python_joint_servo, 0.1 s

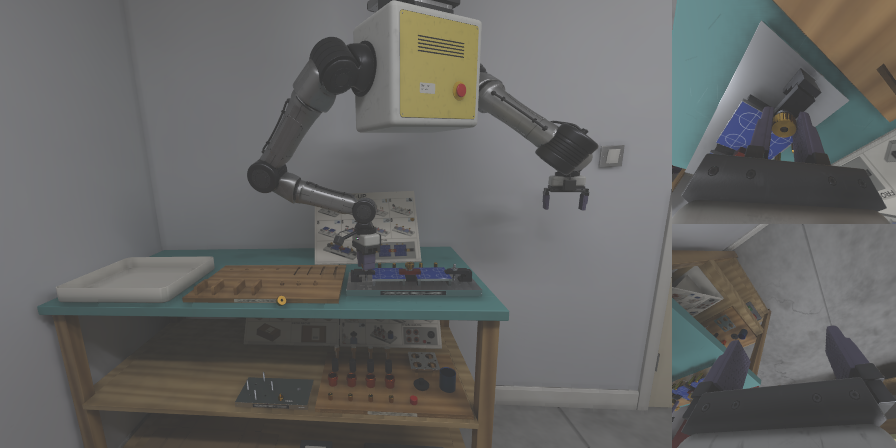R joints -54 0 72 113 51 -90 -11, -119 -560 1037, 1 0 -100, -76 -65 -1, 94. L joints 46 23 -136 120 19 -73 -148, 99 115 898, 0 0 -100, 99 -11 0, 27. Torso joints 759. Base. Camera -714 638 1228, 87 -45 -20, -47 -88 -4
right.servo_j([-0.941, -0.001, 1.260, 1.977, 0.884, -1.576, -0.200])
right.gripper.move(0.094)
left.servo_j([0.803, 0.396, -2.368, 2.089, 0.333, -1.274, -2.587])
left.gripper.move(0.027)
torso.move(0.759)
base.move(0.000, 0.000, 0.000)

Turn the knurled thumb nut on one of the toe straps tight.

left.gripper.move(0.042)
